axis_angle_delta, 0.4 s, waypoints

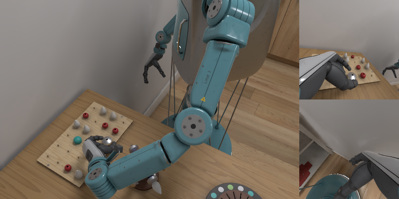R 195 -227 562, -16 77 -61, 78 -28 -56, 96, tips 15 -12 123, 21 106 124, 4 106 125. L 423 326 813, -43 -69 -58, -85 53 0, 21, tips 15 -22 124, 15 -71 125, 7 -43 74. Base. Camera 333 858 1598, -7 -67 -74, -99 10 0

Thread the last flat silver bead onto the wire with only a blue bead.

right position: 0.0 0.0 0.0
left position: 0.6 -1.8 -2.1; gripper: 2.4; thumb: 0.0 0.2 0.0; index: 0.0 -0.3 0.0; middle: 0.0 0.0 0.0
base: 0.0 0.0 0.0
